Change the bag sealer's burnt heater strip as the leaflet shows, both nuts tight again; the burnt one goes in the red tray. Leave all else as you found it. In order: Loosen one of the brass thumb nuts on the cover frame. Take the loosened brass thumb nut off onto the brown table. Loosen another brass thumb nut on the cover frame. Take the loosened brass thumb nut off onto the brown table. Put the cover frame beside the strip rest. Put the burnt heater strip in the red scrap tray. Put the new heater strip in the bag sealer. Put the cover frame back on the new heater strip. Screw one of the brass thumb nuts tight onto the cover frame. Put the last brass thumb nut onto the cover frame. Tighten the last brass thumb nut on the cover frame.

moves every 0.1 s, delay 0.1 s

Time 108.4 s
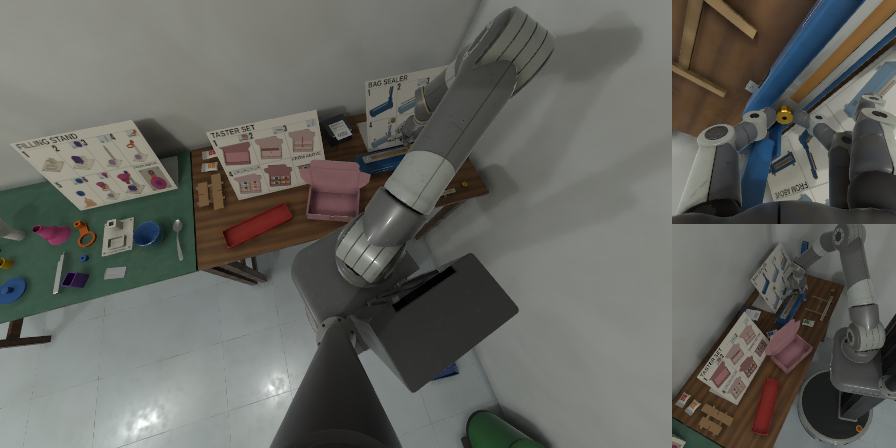C569 R586704427512598517420500560021t500478675i530603673m500522677r470599674e569563349

R498500501500524500500t500498500m500502500
R498500502500541500500i500499501e476501518
R499500502500549500500i500497502
R500500502500553500500t500498501i500515490m500498501r500521485
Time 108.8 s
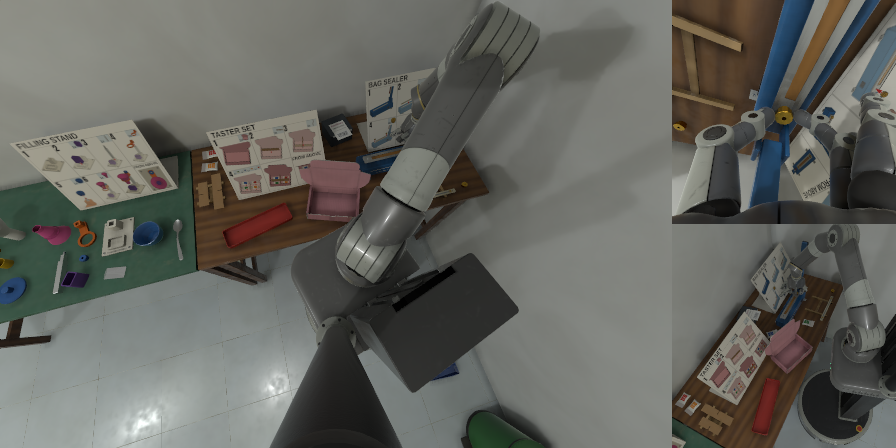C569 R586704427519598508462499592025t500476675i530603673m500524677r470604672e561564355

R500499502499554500500t500501500i500521484m500497499r500520486
R500499502499551500500t500505499i500516488m500490497r500511493
R501500501500532499500t500511497i500503497m500484494r500493505
R501500500500508499500i500495504m500484495r500492506
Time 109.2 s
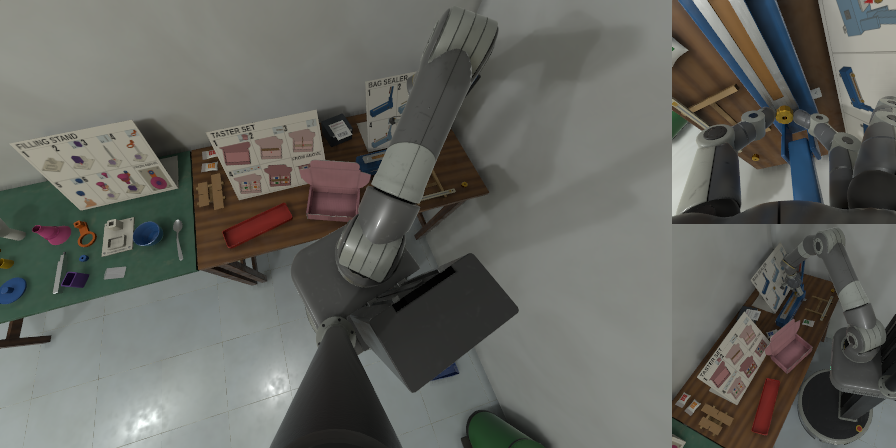C569 R586704427520598494528500596022t500476675i530619662m500522677r470621660e554568362

R500499498500481500500t500510497i500492506m500484495r500492506
R501499497500457500500i500495504r500492505
R500499497500447500500t500510497i500496503r500492505e521487481
R500500498500446500500r500492505
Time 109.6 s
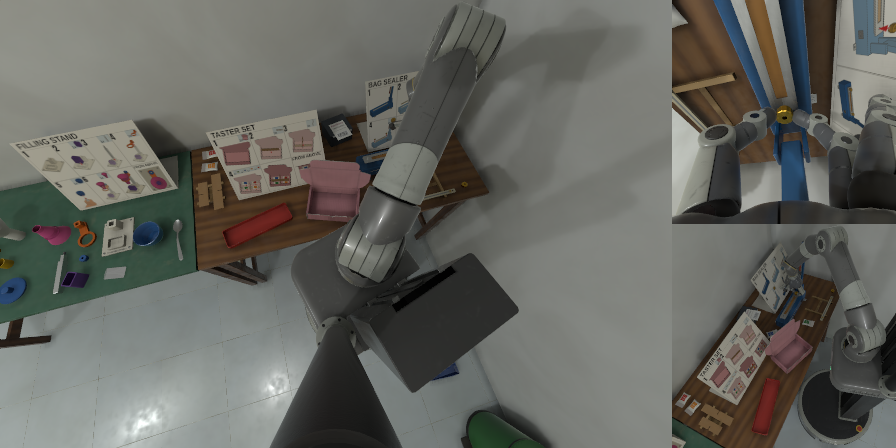C569 R586704427520598504479500598020t500478675i530610669m500522677r470608670e558564358

R501500498500448500500t500509497i500498501m500485495r500492505
R501500498500451500500t500508497m500486495r500492504
R500500499500465500500i500499500m500487495
R500500500500485501500t500507498i500496502m500487496r500496502
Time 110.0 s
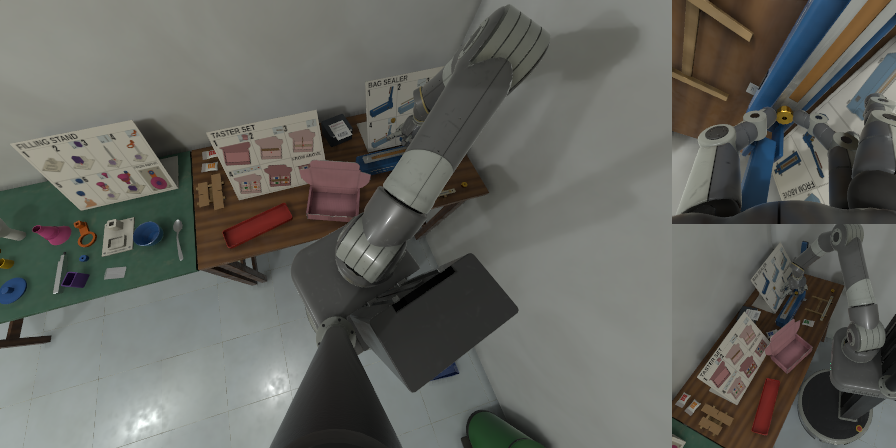C569 R586704427513598516421501562020t500478675i530608670m500521677r470598675e568563350

R499500500i500495503r500496502
Ri500494504
Ri500495503m500489496
Rt500503499i500499500m500495498r500501500
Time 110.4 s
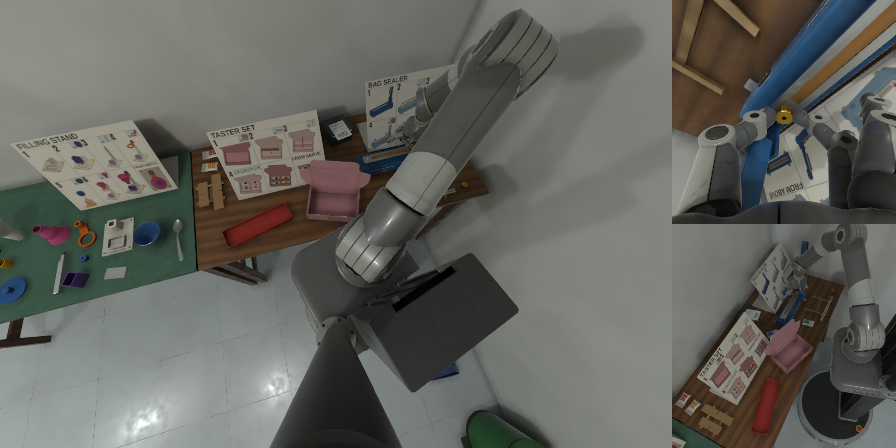C569 R586704427512598517420500560020t500477676i530601674m500521677r470595676e570564349

Rt500500499i500503498m500501500r500502499
R499500500500513500500t500498500m500502500
R499500501500533500500t500497500m500503500
R499500502500545499500e472501519
R500499502500552499500
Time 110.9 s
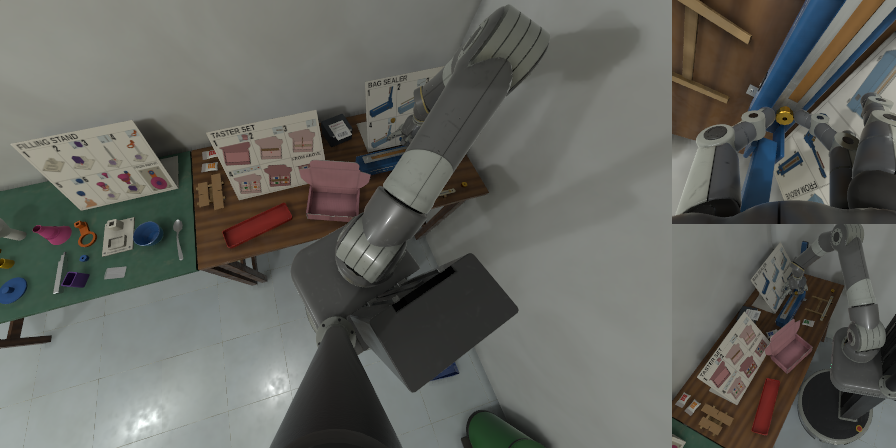C569 R585704427515598513437500577025t500476675i530604672m500524678r470597676e565563353

R501500501500556500500i500520485r500528481
R500500503500557500500t500503499i500519486m500495499r500526483
R499500503499549500500t500508498i500509494m500489497r500514491
R499499501499527500500t500500501i500501500m500501500r500501499
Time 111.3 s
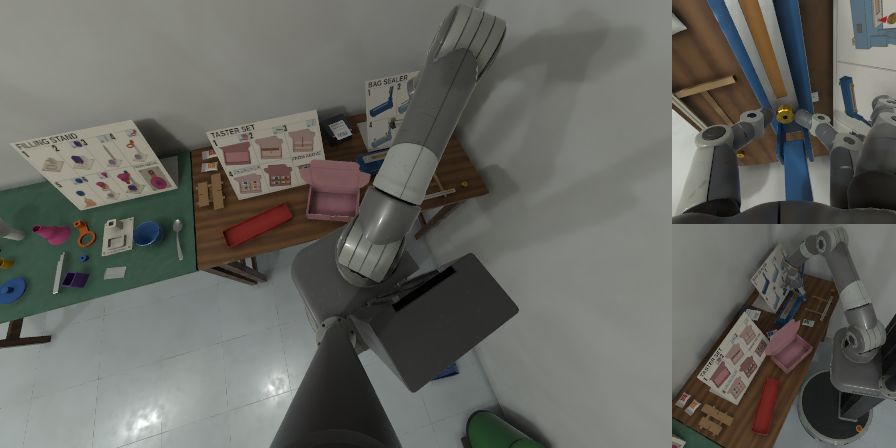C569 R586704427520598495526500597025t500475675i530620661m500523677r470620661e553569363

R501499499500500499500t500500501i500503497m500499500r500504496
R500500498500470499500t500504499i500502498m500493498r500501499
R499500498500450500500t500509496i500499501m500485495r500494505e516486483
R500499497500444501500t500510496i500495504m500484494r500492506
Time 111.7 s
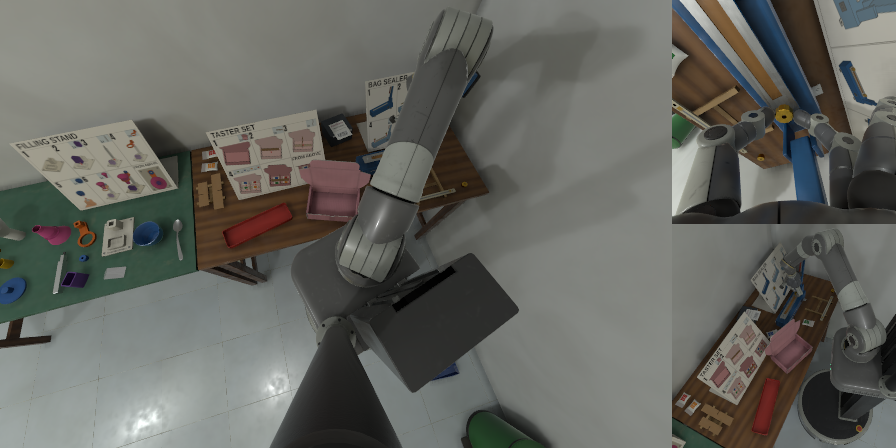C569 R586704427521598498509500600022t500476676i530619662m500522677r470621660e555566360

R501499497500444500500t500510497i500493505m500484495r500492506
R500499498501447500500i500493505r500492505
R500499498500452500500i500493505r500492505
R501498498500469500500i500493505r500492505
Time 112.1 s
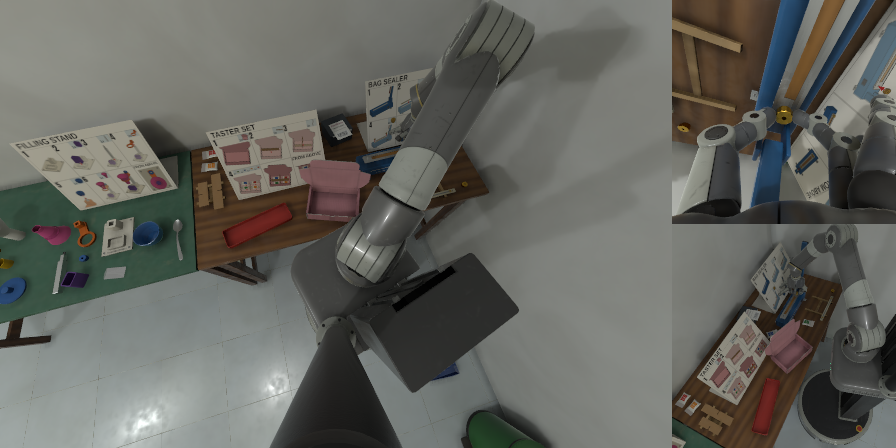C569 R586704427516598514432500573020t500477675i530611668m500520677r470610668e567563351

R500496499500489501500r500492505
Rt500508497i500499501m500486495r500492505
Rt500507497m500488495r500492504
Rt500506498m500490496
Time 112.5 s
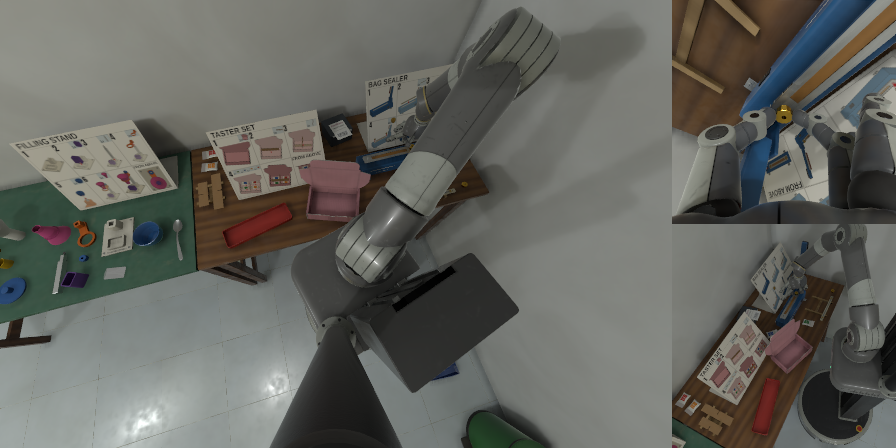C569 R586704427512598517420500559020t500477676i530607671m500521678r470600674e569563349

Rm500491497
Rt500505498m500492497r500498501
R500499500t500502499m500497499r500501500
R500501500500501500500t500499500i500501500m500501500
R499501500500515500500t500498500m500502500
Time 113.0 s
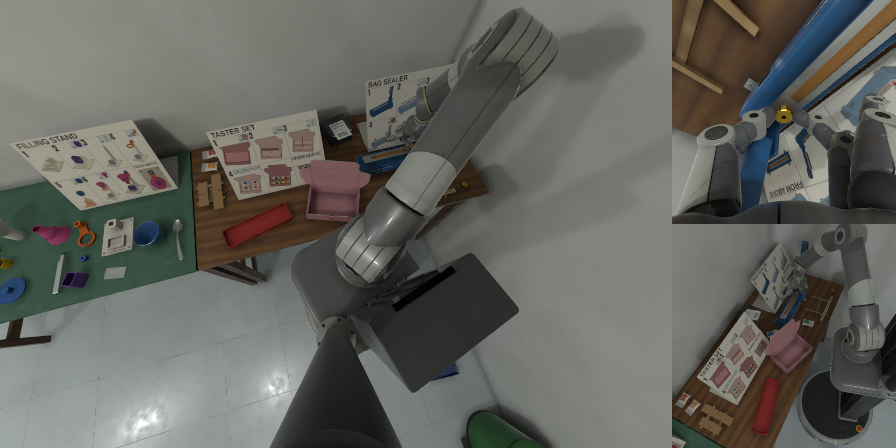C569 R586704427512598517420500560022t500476676i530606671m500522678r470597676e569563349

R499501500500533500500t500497500m500503500e479499515
R499500501500542499500i500500501
R500500502500544499500t500502500i500510493m500498500r500522486
R500500502500544500500t500504499i500516487m500495499r500526482
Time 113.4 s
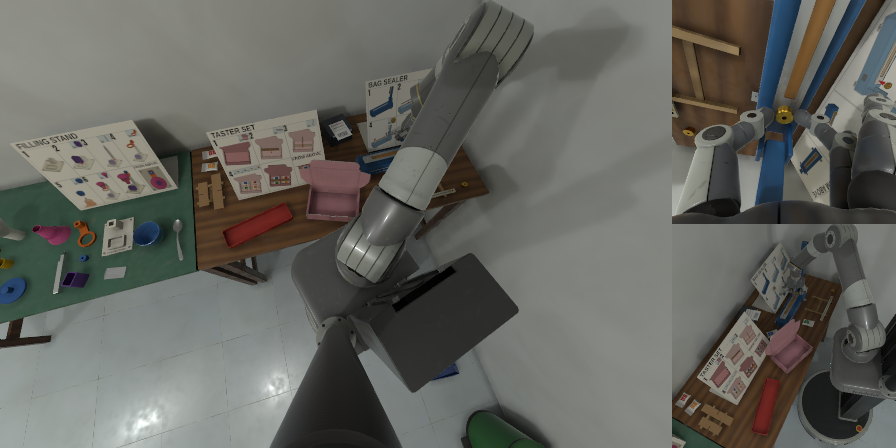C569 R586704427520598507468499595027t500474676i530607671m500524678r470602673e559564357

R500500501499542500500t500501500i500518486m500499500r500523484
R500499500499528500500t500502499m500497499r500510492e492507509
Rt500506498i500505496m500490497r500499501
R500500499500486500500t500510496i500496503m500484494r500493506
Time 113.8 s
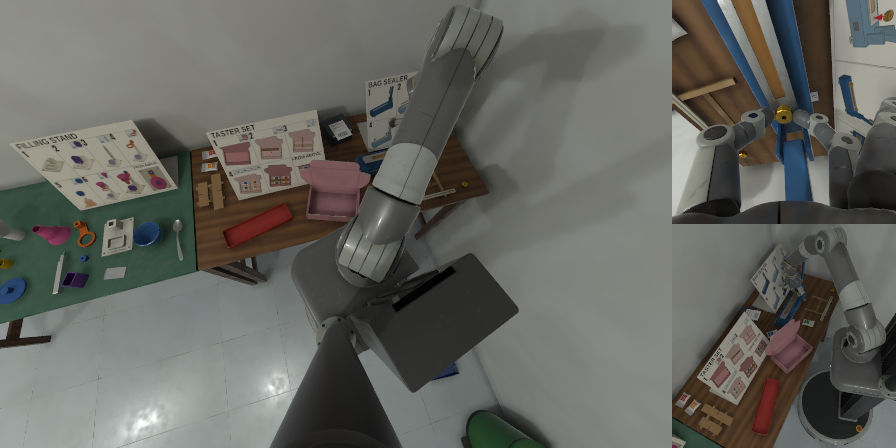C569 R586704427520598498510500600022t500476675i530623659m500522678r470623658e555566361

R500500498500466499500t500510497i500491507m500483494r500492506
R500500498500457500500t500510497i500492506r500492506
R500500498500455500500i500492506r500492506
R501500498500456500500i500492505r500492505
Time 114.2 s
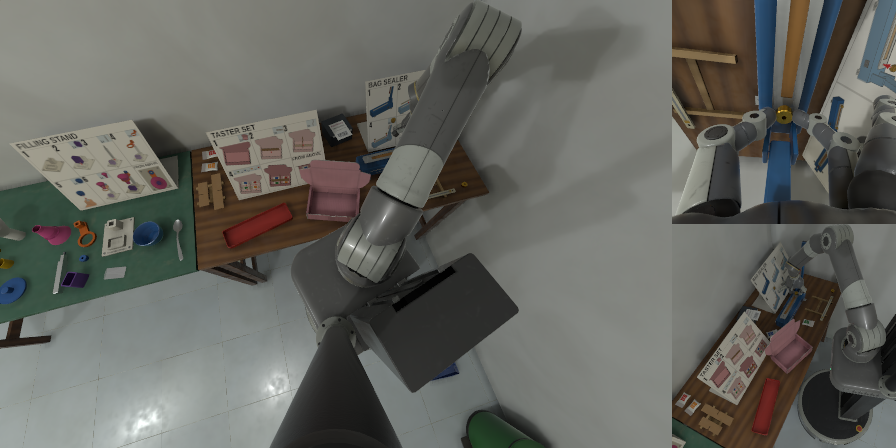C569 R586704427519598510452500587020t500478675i530613666m500521677r470613666e561563355

R500499498500458501500i500492505r500492505e532500478
R500498498500472501500i500492505r500492505
R500496499501489500500i500492505r500492505
Rt500509497i500493504r500492504
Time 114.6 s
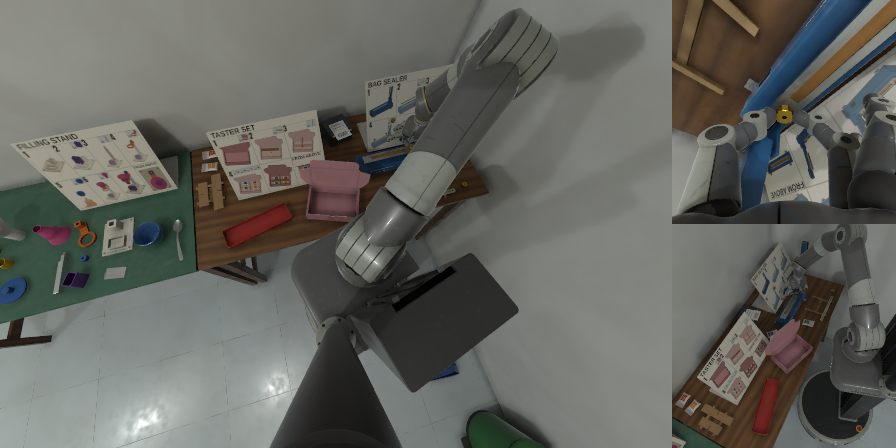C569 R586704427512598517419500559020t500478675i530603673m500521678r470603672e569563349

R499497500500501500500
Rt500508497m500486495r500496502
Rt500507497i500498501m500488495r500496502
R499499500500500500500t500507498m500488496
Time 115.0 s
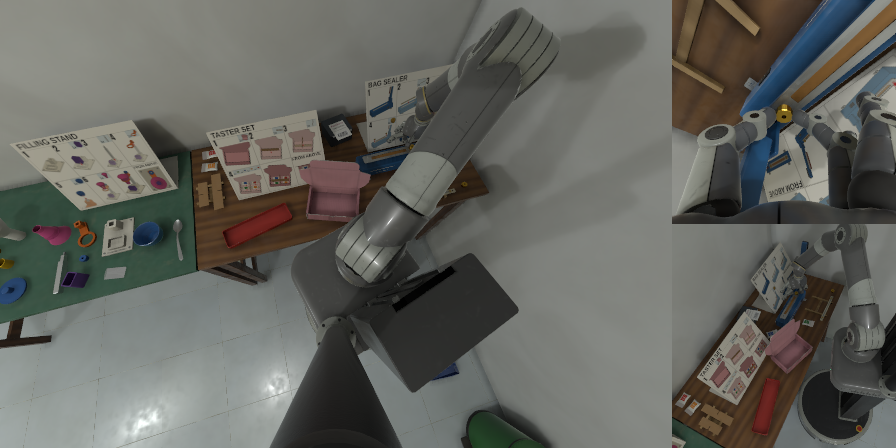C569 R586704427513598517420500559020t500477675i530599675m500521678r470597676e570563349

hold
R500499499i500499500r500499500
hold
R500500500
Ri500497501
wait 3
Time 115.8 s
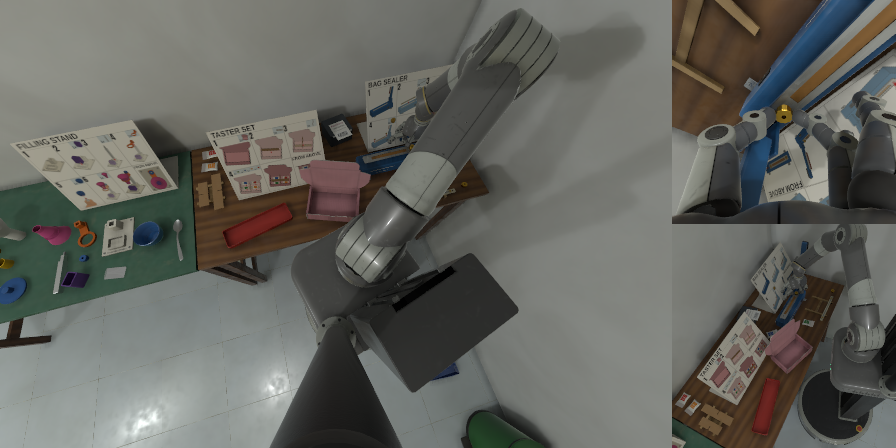C569 R586704427513598517420500559024t500475676i530596676m500523678r470594676e570563349

Rt500504499m500494498
Rt500501500i500501500m500499500
Rt500499500m500501500
Rt500497500m500503500
Rt500497500
Ri500499500m500502500
Ri500506497r500507497
Rt500499500i500517491m500501500r500518490
R500500500500508500500i500520488m500501500r500520489
R499501500500525500500t500499500i500519487r500518488
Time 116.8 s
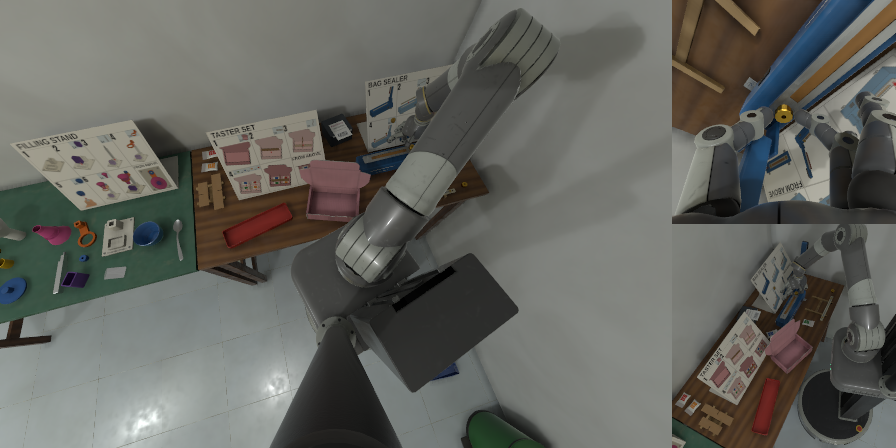C569 R586704427513598516421500561028t500473676i530607671m500525678r470606671e569563350

R498501501500537500500i500511492m500501500r500513490
R499500501500540500500i500509493r500505495
R500499501500532500500t500501500i500505495m500498500r500508493
R500499500500516499500t500505499i500502498m500493498r500506495
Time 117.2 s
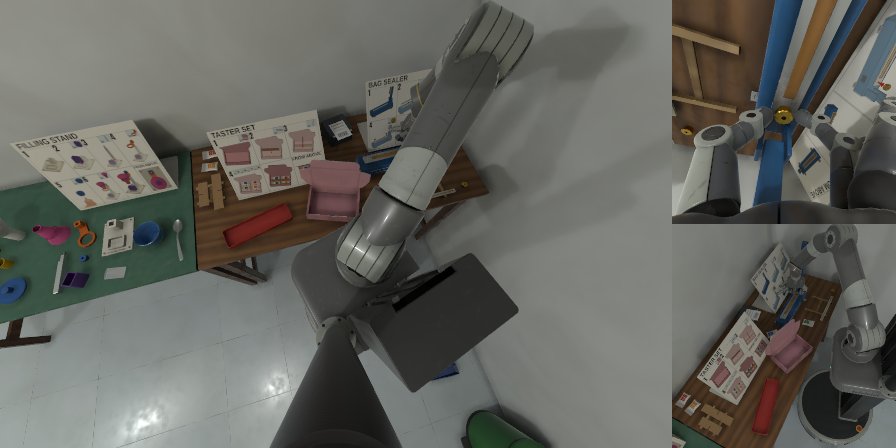C569 R586704427519598508463499593030t500472676i530622660m500525678r470617664e559564356

Rt500502500i500502498m500499500r500507494
R500500500500500500500t500505498i500499501m500494498r500504497
Rt500508497i500493506m500488496r500498502
R500500500t500511496m500483494r500492506
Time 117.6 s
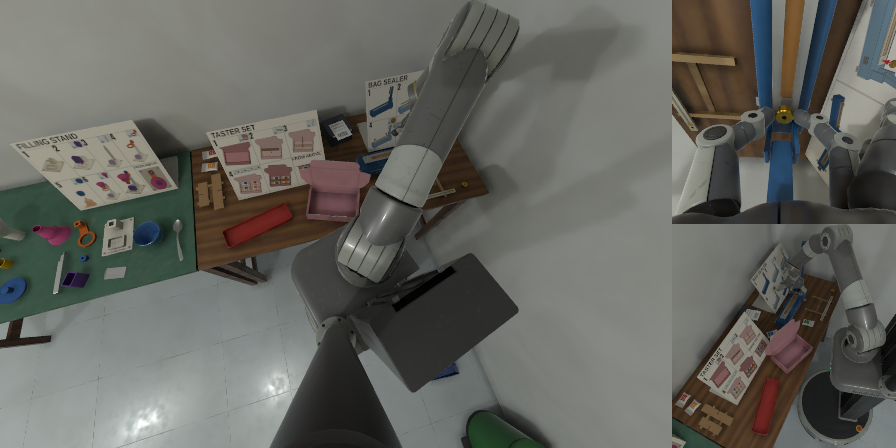C569 R586704427520598506471500596024t500475676i530624658m500523678r470623659e558564357

R500499500500508500500t500509497i500492506
R500499500500527500500t500510497i500492506r500492506
R500500501500541500500i500492506r500492505e488510513
R500499501499544500500t500509497i500492505m500484494r500492505
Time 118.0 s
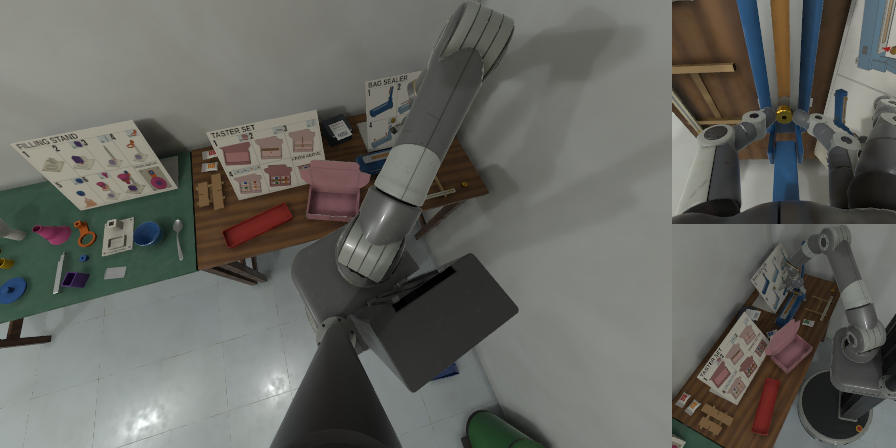C569 R586704427520598501499499600020t500478675i530613666m500521677r470614666e555566361

R501499501499535500500i500492505r500492505
R500499500500517500500i500493504r500492505
R500499499500493500500i500492504r500492505
R500500498500466500500r500492504
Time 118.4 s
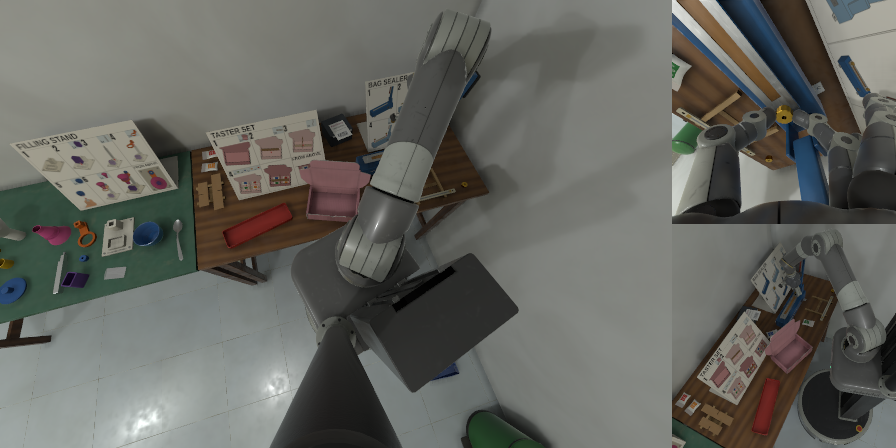C569 R586704427519598492537500593020t500478675i530604672m500521677r470604672e553569363

R500500498500448500500i500494503
R500499497500443500500i500494502r500496502
R500500497500444500500r500497501e528490477
R500500498501448500500
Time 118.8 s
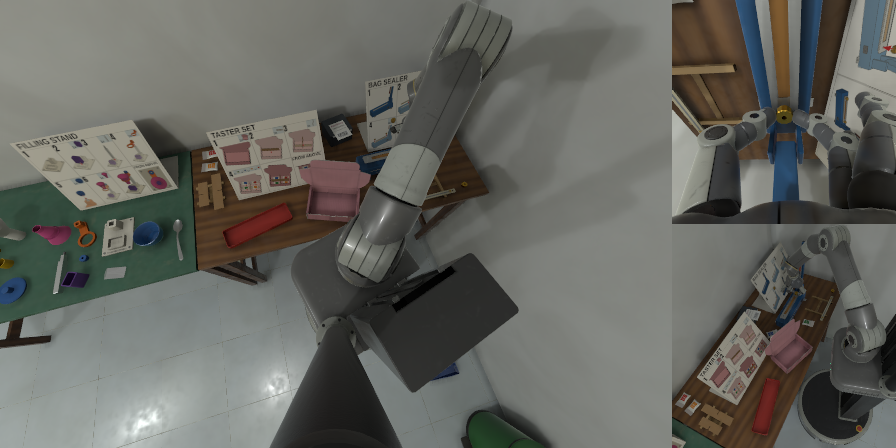C569 R586704427520598505472500596020t500478675i530597675m500521677r470597675e558564358

R501499498501454500500
R500497499500472500500
R500496500
hold
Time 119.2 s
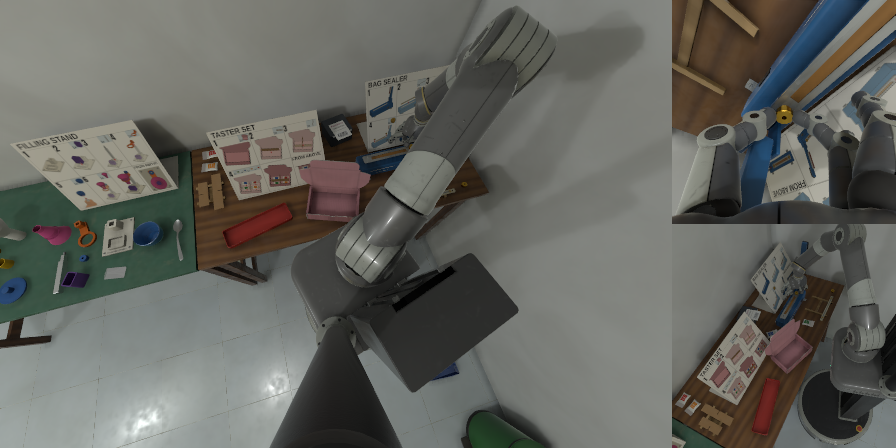C569 R586703427513598517420500560020t500478675i530594676m500521677r470595676e569563349

R499499500
hold
hold
R499497500
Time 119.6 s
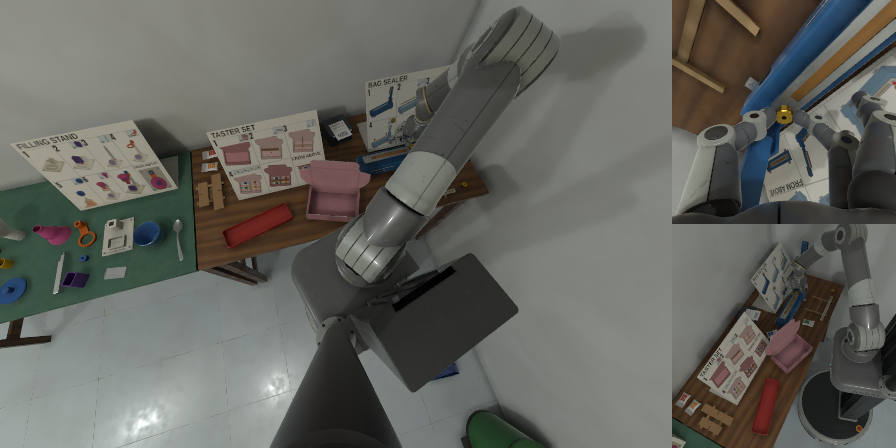C569 R586703427513598517420500560020t500478675i530594676m500521677r470595676e569563349

R500494500
R500491500
R500488499
R500482498500502500500
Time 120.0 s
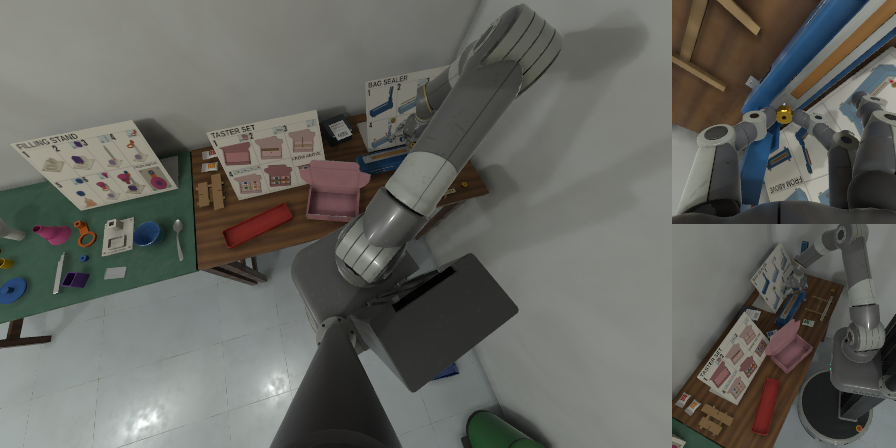C569 R586700427513598517420500560020t500478675i530594676m500521677r470595676e569560347

R500477494500504500500
R499476483500506500500
R498480470500507500500
R499487458500507500500
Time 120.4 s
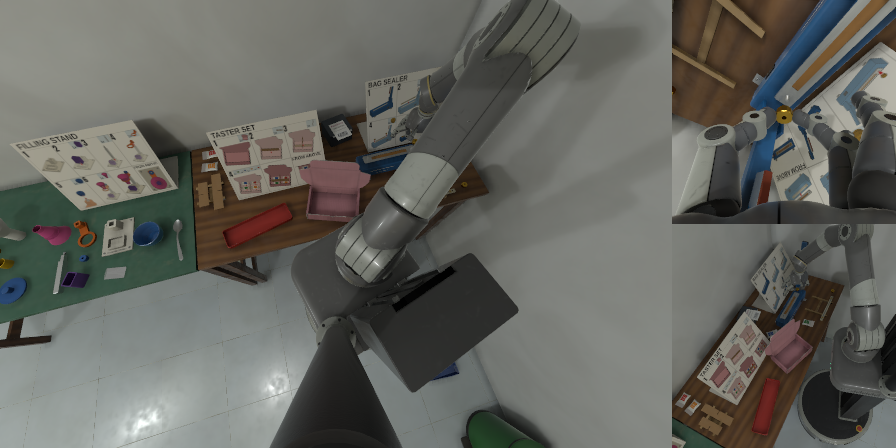C569 R585691421514598516424500565020t500478675i530594676m500521677r470595676e565551340

R501495450500508500500
R508500452500509500500e496483478
R517501459500509501500
R531503468499510501500
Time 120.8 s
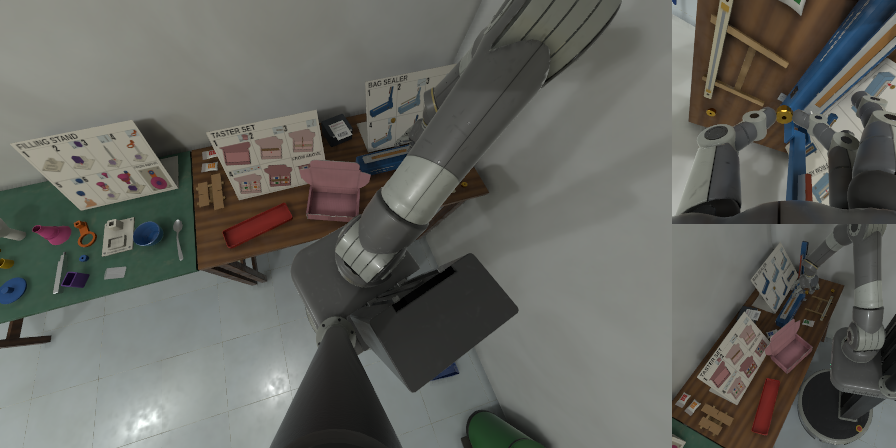C569 R587688403516597516432500573020t500478675i530594676m500521677r470595676e562543333

R542505475499510500500
R546508483500510500500
R547510489500510500500
R546513497499510500500
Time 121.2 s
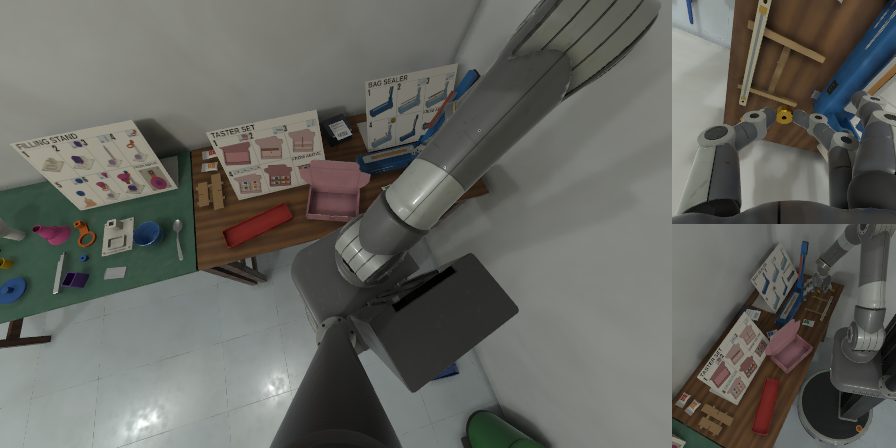C569 R606691391518598513446499584020t500478675i530594676m500521677r470595676e571546327

R542516504499510500500
R537519511500509499500
R534522518500509499500
R532526527500508500500
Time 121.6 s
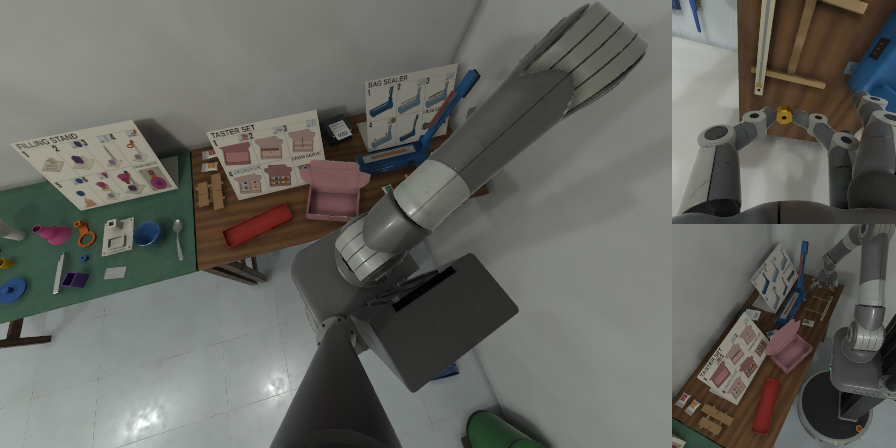C569 R625699393519598509459500591020t500478675i530594676m500521677r470595676e581558333

R531530534500507500500
R528531535500507499500e515547524
R524530532501506499500e511546522
R516529521501504499500e506538517
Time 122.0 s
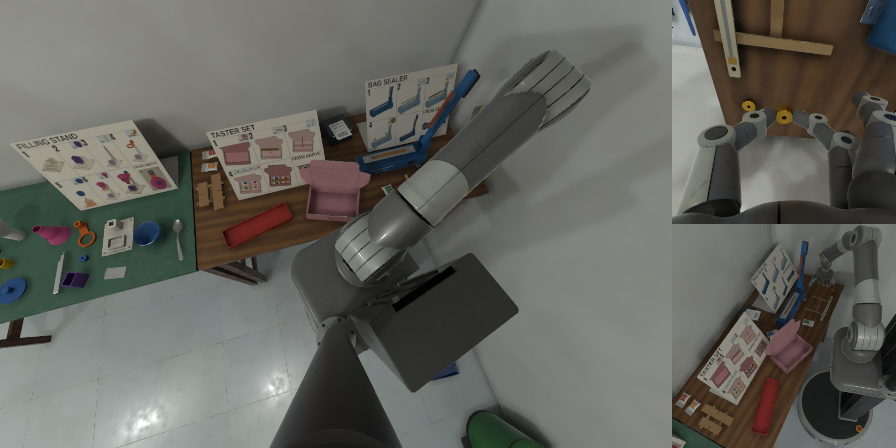C569 R638713407519598506470500595020t500478675i530594676m500521677r470595676e588580343

R507528511501502499500
R501521504501501499500
R499513501
R500506501
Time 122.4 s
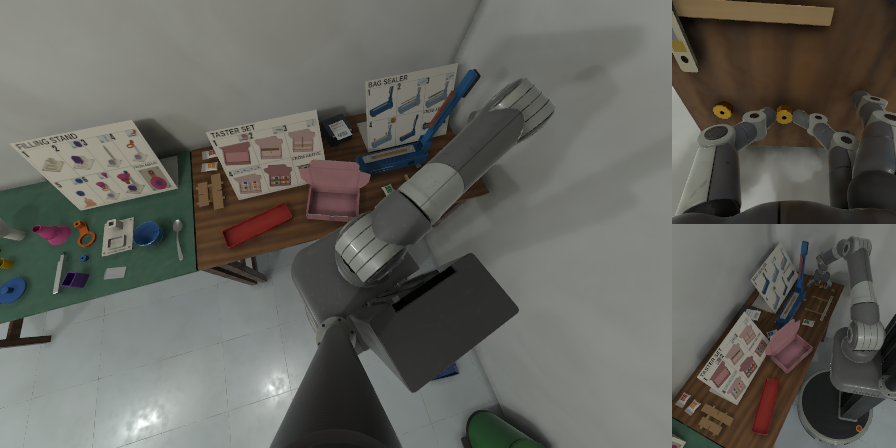C569 R641723411519598505473500596020t500478675i530594676m500521677r470595676e589589346

hold
hold
Rt500507498m500488496
Rt500502499m500496499
Rt500499500m500501500
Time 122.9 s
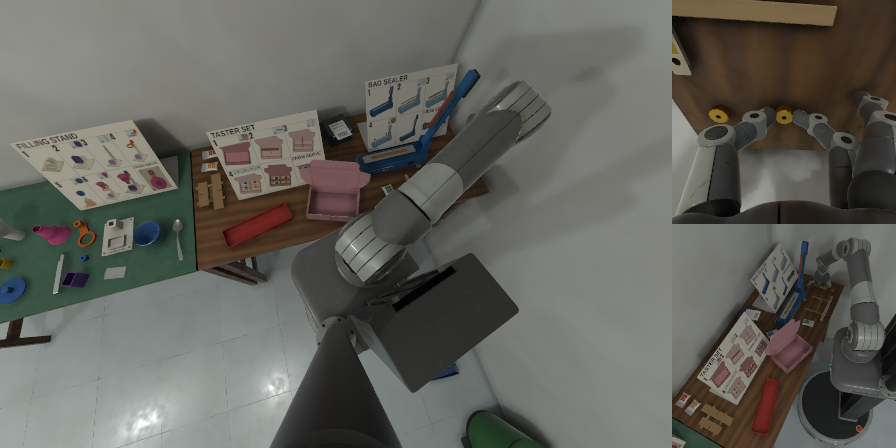C569 R642724412520598506473500596020t500478675i530594676m500521677r470595676e589589347

Rt500498500m500502500
Rt500496500m500503499
Rt500495500m500503499
Rt500495500i500504498m500503500r500504498
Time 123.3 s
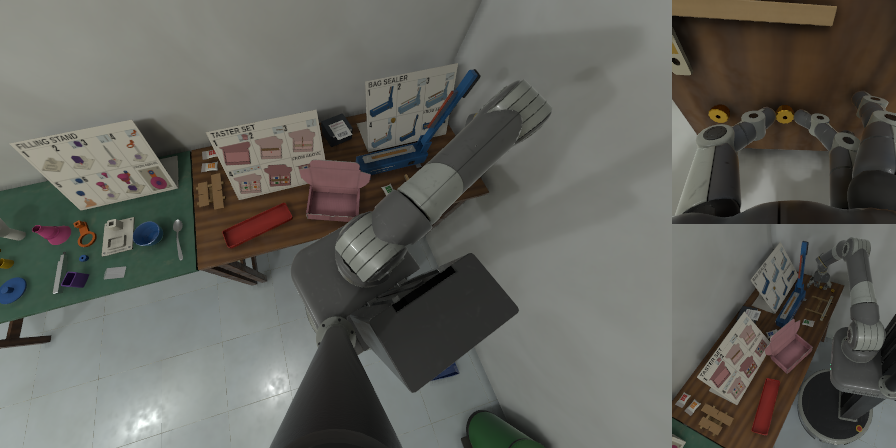C569 R641724412520598506473499596025t500475675i530594676m500524677r470595676e589589347

Rt500495500i500505498
R499500500i500505498
R500495500t500497501
R500488500i500499500
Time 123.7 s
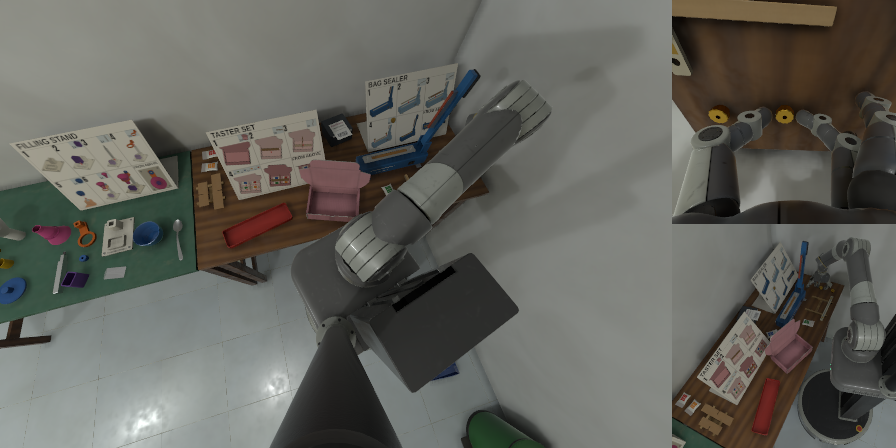C569 R641724411520598506473500596032t500471675i530599674m500527677r470598674e589588346

R500483500500500501500i500511494r500512494
R498481500499500503500i500515491m500501501r500519489
R491478500498500508500i500520487m500502501r500519488
R484477500497500512500i500515489r500514490
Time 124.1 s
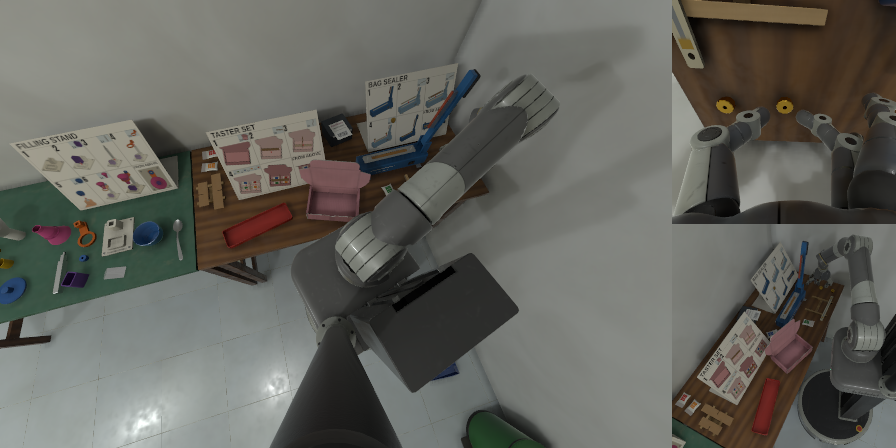C569 R640716412516599505473500596035t500469675i530610667m500527678r470612667e589584344

R483480500496500512500i500510492r500508493
R485486500497500510500i500505496r500505496
R491493501498500506500i500503498r500504496
R497498500r500505496
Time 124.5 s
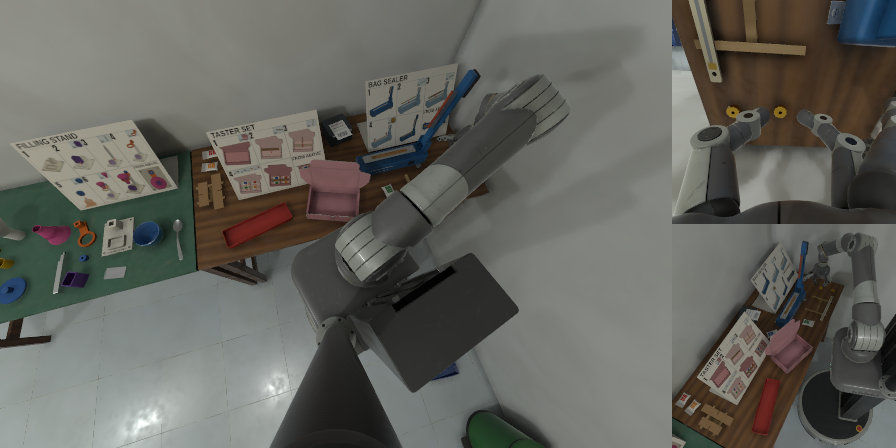C569 R633709411501600501473499596035t500469675i530623658m500528678r470621661e591583342

hold
hold
Rt500499501m500501500r500501499
Rt500491504i500496504m500509503r500495504
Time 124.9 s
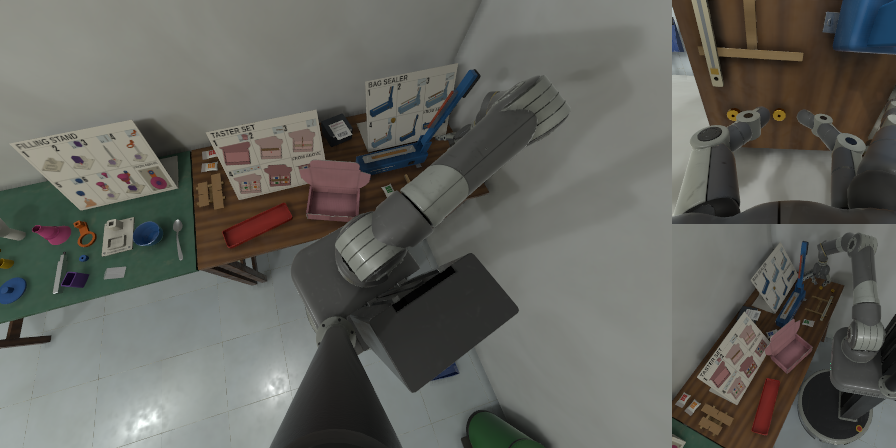C569 R633709411500600500473500596036t500469676i530624657m500528678r470625657e591583342

Rt500471506i500485511m500525504r500485511
Rt500452503i500475517m500546503r500475517
Rt500448497i500472516m500547498r500472516
Rt500464495i500480510
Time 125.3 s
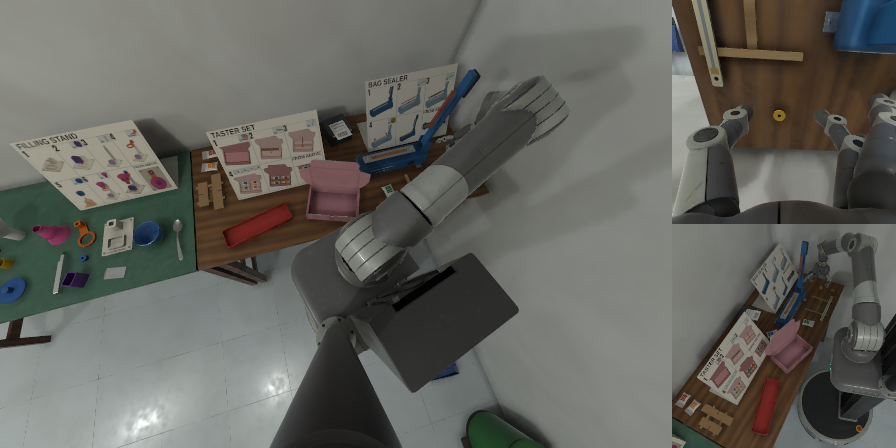C569 R633709411500600500473500596120t500428681i530601673m500571683r470601673e591583342

Rt500480495m500520495r500489505
Rt500490497
Rt500495498
R499499499t500503499i500495501m500496500r500495501
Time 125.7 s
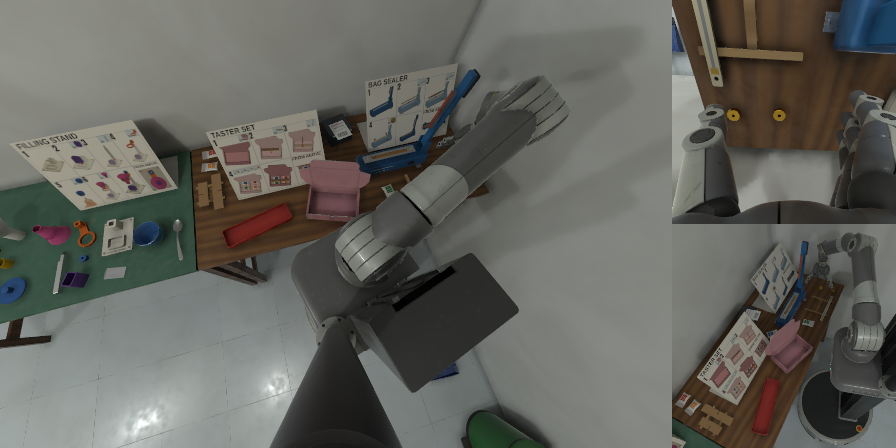C569 R633709411500600500473500596152t500407676i530591678m500590678r470591678e591583342

R496497495t500512499i500487500m500488500r500488500
R493493490i500488500m500488500r500488500
R488489483t500509499i500489499m500490499r500490499
R483485478t500508500i500489500m500489500r500490500
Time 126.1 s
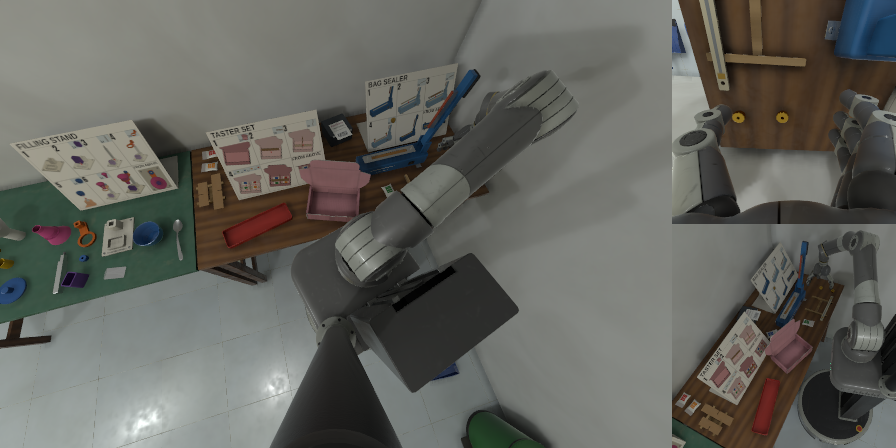C569 R630706407500600500473500596134t500420676i530577678m500576678r470577678e590577339

R480484476t500507500i500488500m500489500r500489500
R478484476t500507500i500488500m500488500r500488500e494471482
R478485479t500507500i500488500m500489500r500489500
R477486483t500507500i500488500m500488500r500489500
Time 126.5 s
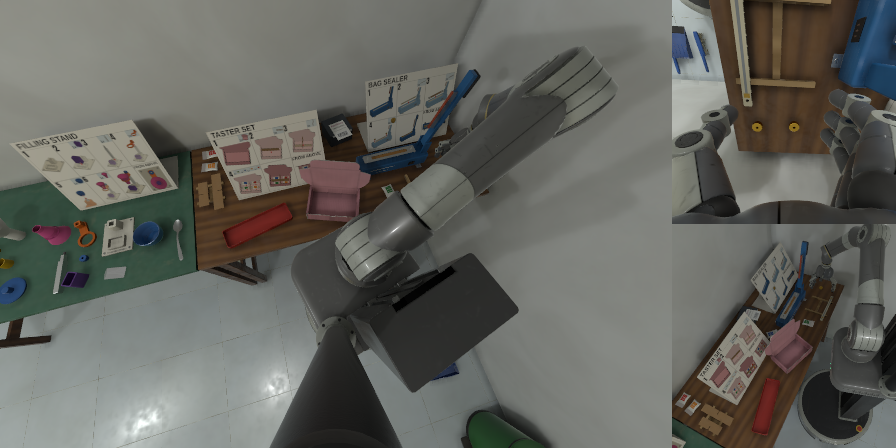C569 R620699397501600501473499596111t500428676i530562678m500562678r470563678e586564331

R476488486t500508499i500488500m500488500r500488500
R475490489t500509499i500488500m500488500r500489500
R474492493t500510500i500488500m500488500r500488500
R473494497t500511500i500488500m500488500r500488500
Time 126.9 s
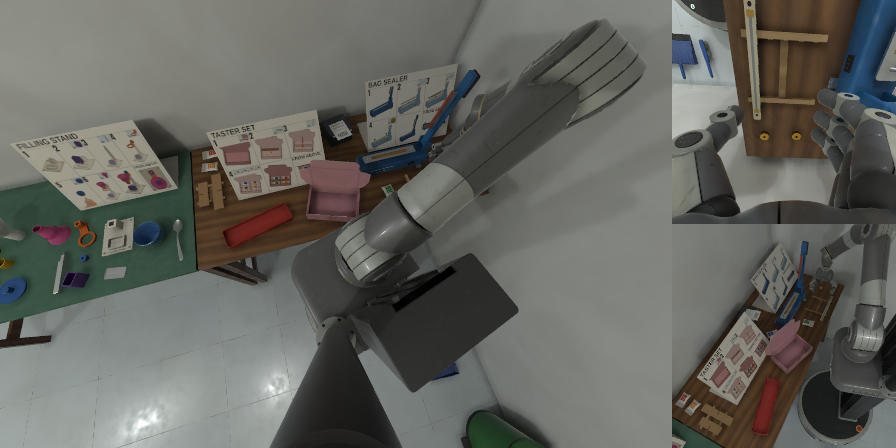C569 R609694392500600500473500596088t500437676i530547678m500548678r470550678e580555328

R473495501t500511500i500489500m500489500r500488500
R472496505t500511500i500495500m500495500r500495500
R471499508t500511500i500496500m500496500r500495500
R471501511t500512500
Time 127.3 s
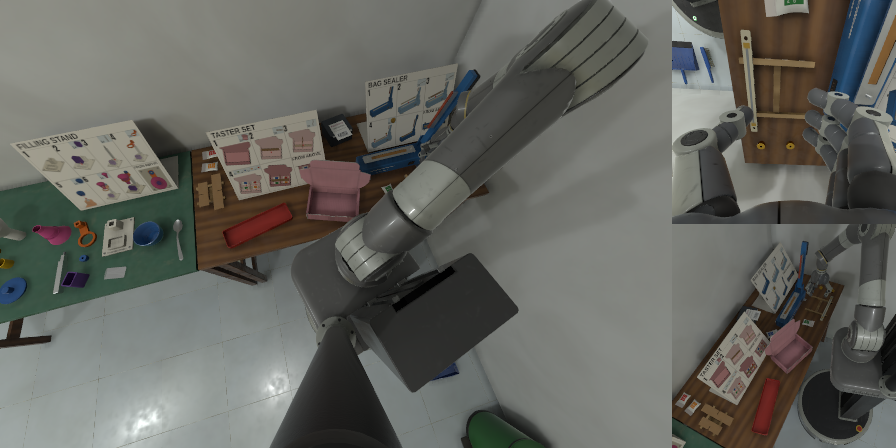C569 R596693394500600500473500596066t500449676i530538678m500539678r470540678e575551331

R471502515t500512500r500497500
R469503518t500502500i500498500m500497500r500497500
R467505521t500503500i500499500m500499500r500499500e490505517
R465507524t500503500i500499500m500498500r500498500e490507519
